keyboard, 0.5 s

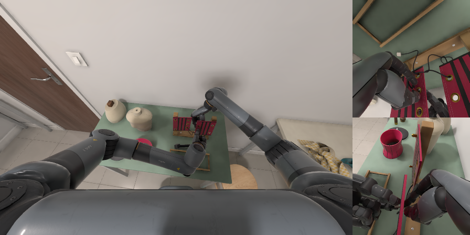R 131 621 357, 10 86 -49, -90 29 31, 0, tips 16 37 123, 24 51 125, 6 45 65, -14 43 57. L 130 621 317, 20 16 97, -30 -93 21, 5, tips 17 -31 124, 25 -61 125, 6 -44 75, -13 -40 67. Head 0 56. Camera 1575, 0 83 56, 100 0 0

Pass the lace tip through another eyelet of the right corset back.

R> d4 r3 w26 i2 e1 L> a38 r13 s25 e1
